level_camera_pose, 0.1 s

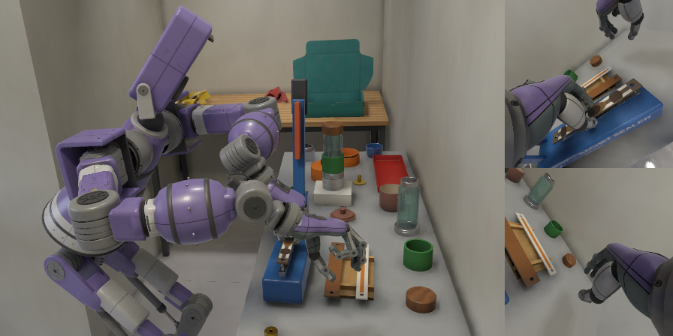R 138 554 858, 35 92 -21, 92 -29 25, 35, tips 15 21 124, 24 72 125, 6 72 125, -10 41 66. L 47 587 1051, 0 100 0, -98 0 21, 19, tips 15 -30 125, 24 -65 125, 6 -64 126, -10 -40 61. Base. Camera 682, -2 37 93, 100 6 0
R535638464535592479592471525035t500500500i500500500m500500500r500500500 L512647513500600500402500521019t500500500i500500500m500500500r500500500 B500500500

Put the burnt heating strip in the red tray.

R535638466534592480593471523036 L511640514500600501402500521005t501485496i499507498m500508497r500499498
